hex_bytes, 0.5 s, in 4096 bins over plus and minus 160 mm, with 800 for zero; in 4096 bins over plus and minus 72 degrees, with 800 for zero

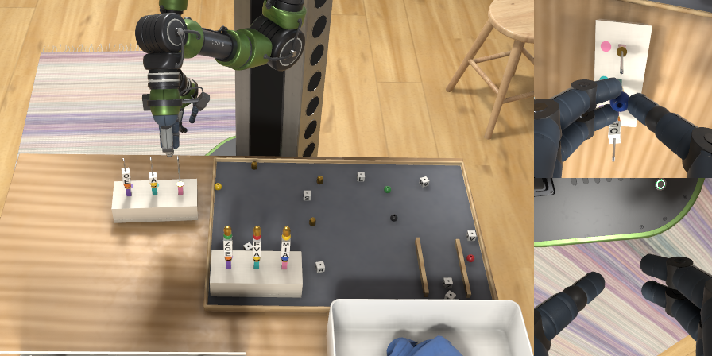R -208 1596 1721, 0 100 0, -62 0 -78, 27, tips 0 -23 145, 12 22 147, -12 22 147. L -172 1092 1109, 0 100 0, 7 0 -100, 5, tips 0 12 145, 12 -10 146, -12 -10 146. Base. Camera 2102, 2 73 68, 100 -2 0

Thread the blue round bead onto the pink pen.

800800800800800800C8B80080080080080080080080080087B7F9859800800800FFF800800800800800800800800800800800800
